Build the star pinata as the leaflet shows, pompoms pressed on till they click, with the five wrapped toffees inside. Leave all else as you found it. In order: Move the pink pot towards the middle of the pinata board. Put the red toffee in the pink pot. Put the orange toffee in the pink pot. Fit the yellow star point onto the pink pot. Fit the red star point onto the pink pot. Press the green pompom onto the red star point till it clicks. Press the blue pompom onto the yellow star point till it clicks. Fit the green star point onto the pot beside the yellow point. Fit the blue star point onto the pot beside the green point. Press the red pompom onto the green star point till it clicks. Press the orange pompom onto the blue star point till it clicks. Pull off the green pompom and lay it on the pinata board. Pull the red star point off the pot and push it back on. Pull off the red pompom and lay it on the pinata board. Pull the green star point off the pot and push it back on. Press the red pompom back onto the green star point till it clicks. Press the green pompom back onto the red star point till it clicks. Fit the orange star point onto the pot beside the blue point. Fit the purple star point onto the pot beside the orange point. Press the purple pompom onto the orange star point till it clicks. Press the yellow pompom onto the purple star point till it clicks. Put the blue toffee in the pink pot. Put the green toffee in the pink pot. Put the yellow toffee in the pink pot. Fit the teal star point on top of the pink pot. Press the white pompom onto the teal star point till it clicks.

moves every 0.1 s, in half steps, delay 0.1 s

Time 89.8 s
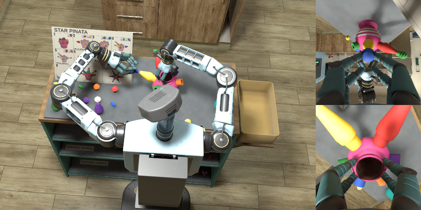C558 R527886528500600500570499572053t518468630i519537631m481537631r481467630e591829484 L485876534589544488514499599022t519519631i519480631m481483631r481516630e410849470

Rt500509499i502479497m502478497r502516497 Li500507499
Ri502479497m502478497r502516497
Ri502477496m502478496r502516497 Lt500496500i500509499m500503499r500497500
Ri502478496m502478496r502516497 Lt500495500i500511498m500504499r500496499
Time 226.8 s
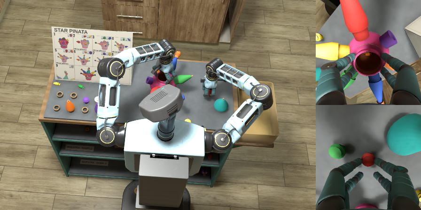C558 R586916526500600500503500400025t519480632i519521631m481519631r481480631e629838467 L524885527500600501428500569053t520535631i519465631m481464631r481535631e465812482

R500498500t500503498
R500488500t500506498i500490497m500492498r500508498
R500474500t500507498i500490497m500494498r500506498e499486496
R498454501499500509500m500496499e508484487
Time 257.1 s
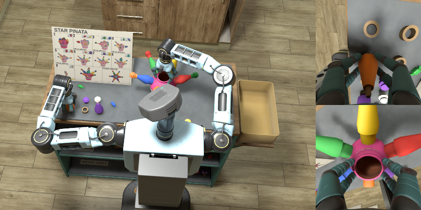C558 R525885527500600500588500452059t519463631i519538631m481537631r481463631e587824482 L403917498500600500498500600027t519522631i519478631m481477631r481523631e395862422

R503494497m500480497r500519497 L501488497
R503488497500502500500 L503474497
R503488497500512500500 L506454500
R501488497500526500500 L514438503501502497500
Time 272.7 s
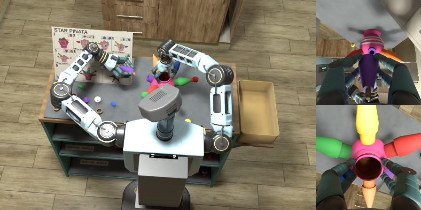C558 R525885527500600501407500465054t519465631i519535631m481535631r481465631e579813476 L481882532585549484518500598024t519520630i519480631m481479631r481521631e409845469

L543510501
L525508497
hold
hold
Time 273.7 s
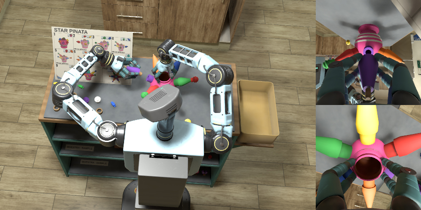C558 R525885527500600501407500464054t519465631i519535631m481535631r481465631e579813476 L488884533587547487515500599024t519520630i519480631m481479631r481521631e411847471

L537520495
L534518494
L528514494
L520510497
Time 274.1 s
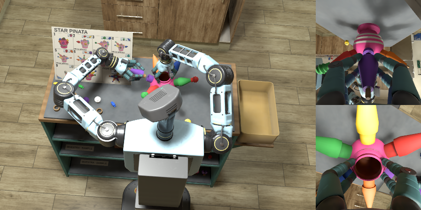C558 R525885527500600501407500464054t519465631i519535631m481535631r481465631e579813476 L494888532588546487515500599024t519520630i519480631m481479631r481521631e412848472

L516506498
L515504499
L514504497
L514506497
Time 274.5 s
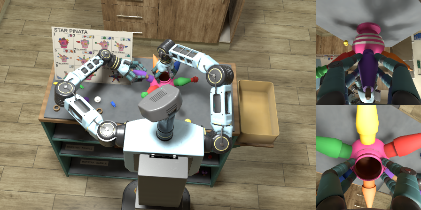C558 R525885527500600501407500464054t519465631i519535631m481535631r481465631e579813476 L497889532588546487514500599024t519520630i519480631m481479631r481521631e413849473

L514506497
L516506496
L514506497
hold
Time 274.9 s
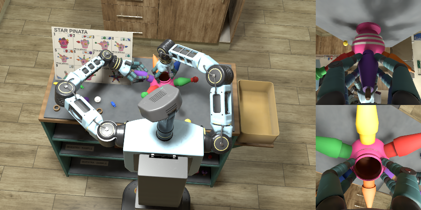C558 R525885527500600501407500465054t519465631i519535631m481535631r481465631e579813476 L498890531588546487514500599023t519520630i519480631m481479630r481521631e413849473

hold
hold
L512504498
L518506496e506494506
L522508496
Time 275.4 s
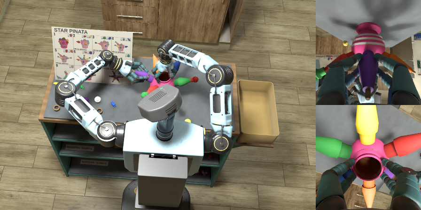C558 R525885527500600501407500465054t519465631i519535631m481534631r481465631e579813476 L499891531588546487514500599024t519520630i519480631m481479630r481521630e413849474

L522508496
L522508496
L522508496
hold
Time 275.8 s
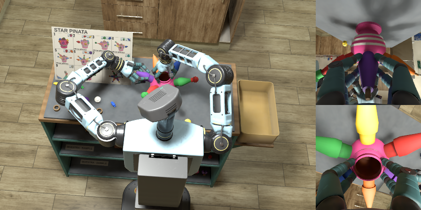C558 R525885527500600501407500465054t519465631i519535631m481534631r481465631e579812476 L501892531588546487514500599024t519520630i519480631m481479630r481521630e414848474

hold
L509502497
L508500497
L506500498
L504500499
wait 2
L506500498t499492498i501515495m501514495r501485495
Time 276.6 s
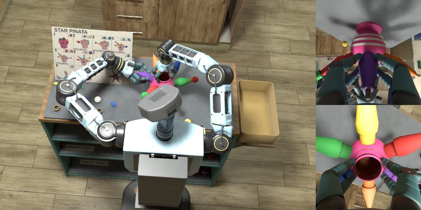C558 R525885527500600501407500465054t519465631i519535631m481534631r481464631e579812476 L501892531588546487514500599024t519520630i519480631m481479630r481521630e414848475

Lt500497500i500505499m500505499r500495499
Lt500501500i500499500m500499500r500501500
Lt500503500i500497500m500497500r500503500
L498496501t500505500i500495500m500495500r500505500
L484490502t499510500i500490500m500491500r500509500
L457476505t499510500i500490500r500509500
L433464509t499506500i500494500m500495500r500505500
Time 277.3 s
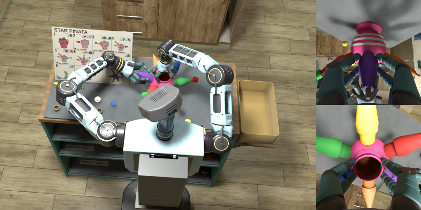C558 R525885527500600501407500464054t519465631i519535631m481535631r481465631e579813476 L501891531588546487514500599035t519526630i519474631m481473631r481526631e414848474

L413454512i500498500
L403452510501500502500
L396464500502498510500
L389478487502496518500
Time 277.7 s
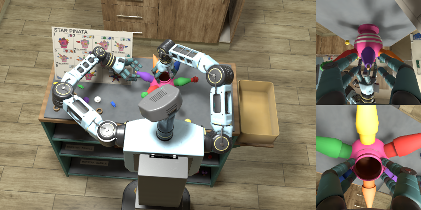C558 R525885527500600501407500465054t519465631i519535631m481535631r481465631e579813476 L488885533588546488514500599047t518532630i519468631m481469631r481531631e410847470

L382496473504494528500
L376508462503492537500
L374516457502492542500
L372522453503490544500
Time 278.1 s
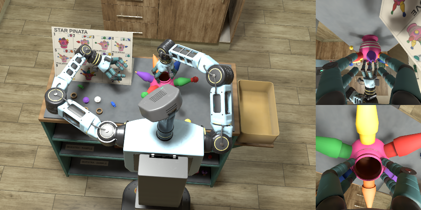C558 R525885527500600501407500465054t519465631i519535631m481535631r481465631e579813476 L468883530582557492511499599047t518532630i519468631m481469631r481531631e404846461

L373528450503490544500
L375530450501490544500
L377534449501490544500
L380536450499490543500
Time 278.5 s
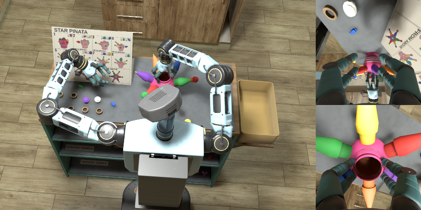C558 R525885527500600501407500465054t519465631i519535631m481535631r481465631e579813476 L447888522566575497505499600047t518532630i519468631m481469631r481531631e398848448

L387544452498490541500
L399548456498492537500
L425552463499494528500
L454552472
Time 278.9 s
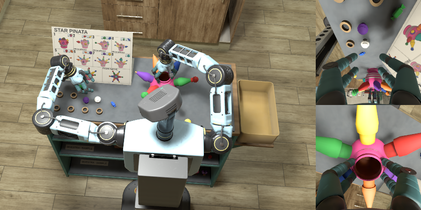C558 R525885527500600501407500465054t519465631i519535631m481535631r481465631e579813476 L427894514548588501499500600047t518532630i519468631m481469631r481531631e395851438

L482546485499498509500
L500536494
L508522497
hold
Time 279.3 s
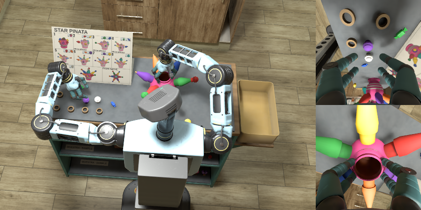C558 R525885527500600501407500465054t519465631i519535631m481535631r481465631e579813476 L421902511542591501497500600047t518532630i519468631m481469631r481531631e395853434

hold
hold
hold
L504508501501500502500t500498501i500503500m500503500r500497500
L508518499t500494500i500510499m500510499r500490499
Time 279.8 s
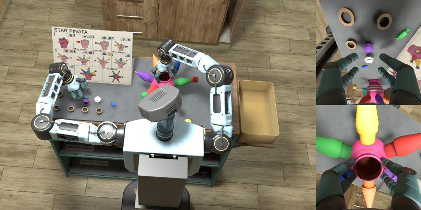C558 R525885527500600501407500465054t519465631i519535631m481535631r481465631e579813476 L422904511541591501497500600047t518532630i519469631m481469631r481531631e395853434

L513532500501502502500t500498500i500504500m500504500r500496500
L519542499t500492499i500512498m500511498r500488498
L521544499t500501501i500497501m500497501r500503501
L519538499
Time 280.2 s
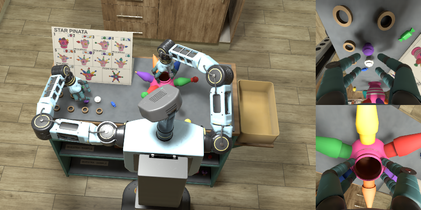C558 R525885527500600501407500465054t519465631i519535631m481535631r481465631e579813476 L424909511541591501498500600033t518526630i519477630m481477630r481523630e395854435

L515528499r500507501
L511518500
L506510500
hold
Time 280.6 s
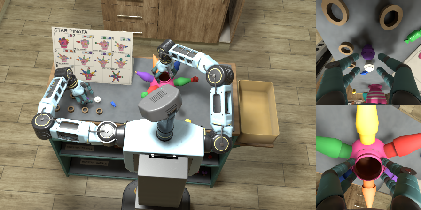C558 R525885527500600501407500465054t519465631i519535631m481535631r481465631e579813476 L426914511541591501498500600041t518529632i519472631m481472631r481529631e395854435

hold
hold
L502500499t500494500i500506500m500505500r500494500
Lr500489500
L504500499t500494500i500506500m500505500r500495500
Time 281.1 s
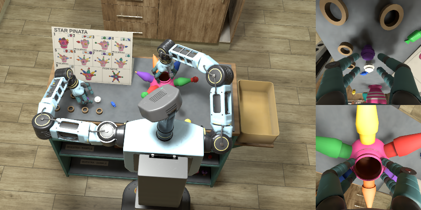C558 R525885527500600501407500465054t519465631i519535631m481535631r481465631e579813476 L426915511541591501498500600036t518526632i519474632m481473631r481527631e395854435

Ri500482497m500482497r500519497 L504500499t500494500i500506500m500505500r500495500
Lm500505500r500497500
Lt500496499i500505499m500505499r500495499
Lt500494497i500509496m500508497r500490497
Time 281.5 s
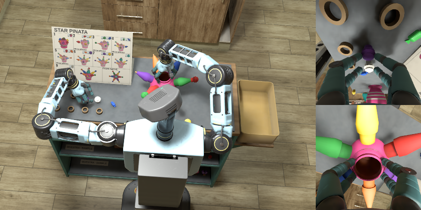C558 R525885527500600501407500465054t519465631i519535631m481535631r481465631e579813476 L426915511541591501498500600025t518520632i519479632m481479631r481520631e395854435

R503512497 L502498499t500495498i500508497m500506498r500493498
R503504497 L502488499i500506498m500503499r500496499
R503496497 L502474499
R503490497 L510452505500500494500
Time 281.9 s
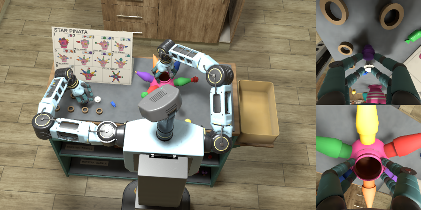C558 R525885527500600500407500464054t519465631i519535631m481535631r481465631e579813476 L426914511541591501498500600022t518519631i519481631m481485629r481513629e395854435

R503486497500498500500 L519432510500502487500
R503486497500488500500 L530422519501504472500
R501488496500472500500 L539422524501506461500
R501492496500448500500 L545428530500508453500
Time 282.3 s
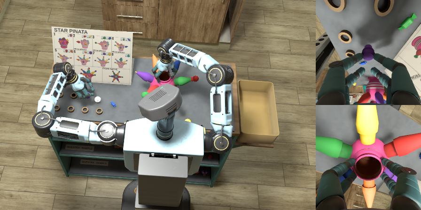C558 R525884528500600500408500461054t519465631i519536631m481535631r481465631e580812476 L429903514549587500499500600021t518518630i519481631m481485629r481513629e395853436

R501494497500428500500 L549432535499508451500
R503496497500414500500 L552436538499508451500
R503496497500406500500 L554438538499506451500
R503496497500404500500 L556440537499506451500
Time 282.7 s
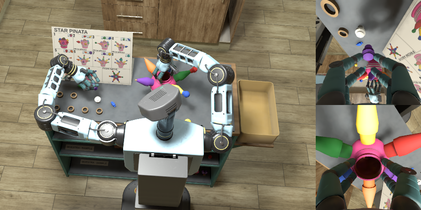C558 R525884528500600500430500428054t519465631i519536631m481535631r481465631e581814477 L437892520570571497504500600020t518518630i519481631m481485629r481513629e396851443

R503494497500408500500 L556442537499506449500
R501494497500424500500 L557442539497508450500e527488563
R501496496500444500500 L559444540497508450500
R501502497500468500500 L561446539497506450500
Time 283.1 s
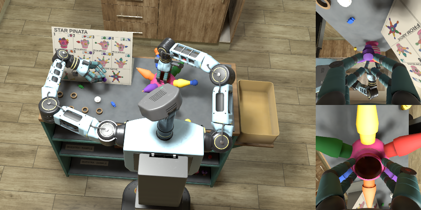C558 R525884528500600500473500404054t519465631i519536631m481535631r481465631e583817479 L447882526587548492508501600020t518518630i519481631m481485629r481513629e399850452

R502506495500484500500 L564448536495506451500t500498500i500504499
R503510497 L568452535496506453500m500499501r500501501
R502510495 L571458532496506455500
R503512497 L573470525497504463500t500499500i500503500m500499501
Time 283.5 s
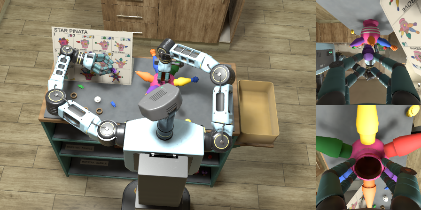C558 R525885527500600500484500401054t519465631i519536631m481535631r481465631e584818479 L458873533597523488513500599020t518518631i519482631m481484630r481514630e404850462

R501514497 L573484518497502474500i500502500m500498501r500502501
R501514497 L560498508496502484500i500501500r500502500
L545508501m500498500
R501514497 L525508499499500498500t501500500m500498500r500502500
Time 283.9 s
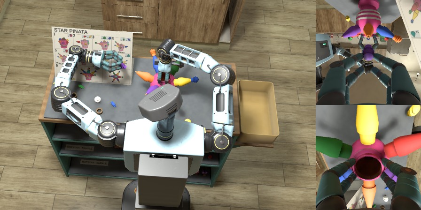C558 R525885527500600500484500401054t519465631i519536631m481535631r481465631e584818480 L469870536599508485515500599020t518518631i519481631m481483631r481516631e409852468

Li500501500
hold
Lm500499500
hold
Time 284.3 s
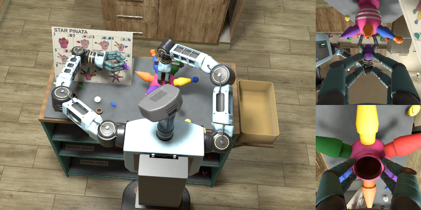C558 R525885527500600500484500401054t519465631i519536631m481535631r481465631e584818480 L471871536599507485515500599021t519518631i519481631m481481631r481517630e409853469

hold
L508504497499500498500
L516508496
L528514494501498496500
L533518492500498494500
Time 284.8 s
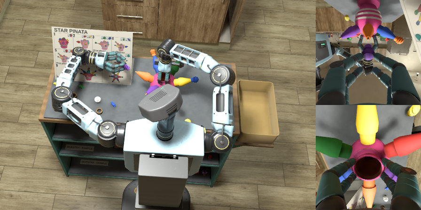C558 R525885527500600500484500401054t519465631i519536631m481535631r481465631e584818480 L472872536599507485515500599021t519518631i519481631m481480631r481517630e409853469

L535518491
L531518493
L524512496
L518510498t499499499i501501499
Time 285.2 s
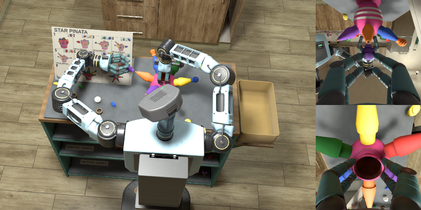C558 R525885527500600500484500401054t519465631i519536631m481535631r481465631e584818480 L477875535599504486514500599022t519519631i519481631m481480631r481517630e409855469

L514506497i501502499m500501500
L512504498i501503499r500499500
L510504498t500496499i501506498m500504499r500496499
L510504498i501506498
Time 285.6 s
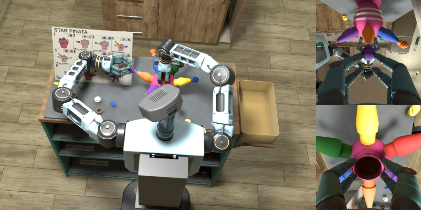C558 R525885527500600500484500401054t519465631i519536631m481535631r481465631e584818480 L479876534599504486514500599022t518519631i519480631m481481631r481517630e409855469

L508504499i501506498
Li501506499
hold
hold
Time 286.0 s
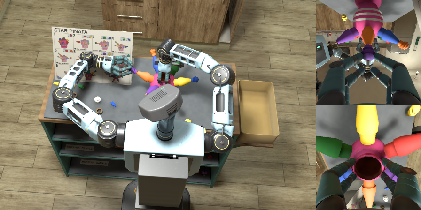C558 R525885527500600500484500401054t519465631i519536631m481535631r481465631e584818480 L480877534599504486514500599022t519519631i519481631m481484630r481513630e409855469

L506500498
L508502499t500498499i501505498r500501500
L512504498t500498500i501504499m500499501
L512504498i501504499r500502501
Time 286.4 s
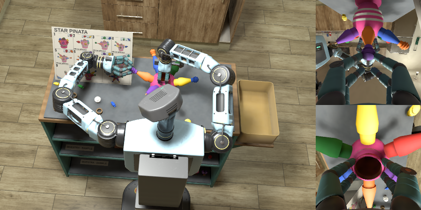C558 R525885527500600500484500401054t519465631i519536631m481535631r481465631e584818480 L481877534599504486514500599022t519519631i519481631m481484630r481514630e410855469

L512504498i501504499
L512504498i501504499
L512504498i501503499m500499500r500501500
Lt500498500i501502500r500501500
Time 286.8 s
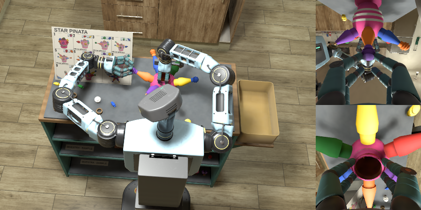C558 R525885527500600500484500401054t519465631i519536631m481535631r481465631e584818480 L482877534599504486514500599022t518519631i519481631m481483631r481515630e410856470

Li501502500m500498500r500502500
Lt500499500
Li501502500
Li501502500
Lt500498500i501503500m500501500r500499500
Lt500497499i501504499m500502499r500498499
L511504496
hold
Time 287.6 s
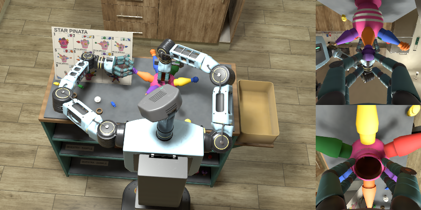C558 R525885527500600500483500401054t519465631i519536631m481535631r481465631e584818480 L482877534599504487513500599022t518519631i519481631m481482631r481516630e410856470

L512504498m500501500r500498500
L512504498t501496499i500507498m500503499r500496499
Lt501494499i500508498m500505499r500495499
Lm500504499
